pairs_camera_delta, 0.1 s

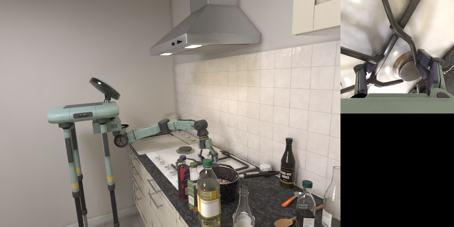R 257 317 1424, 22 98 -1, 78 -18 -60, 93. Base. Camera 1524, -6 -98 -18

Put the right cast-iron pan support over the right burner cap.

position x=-2 y=-5 z=-1 rotation rx=-1.1 ry=-0.1 rz=+0.1 grip=-9 | base forward=+0 left=+0 turn_left=+0.0
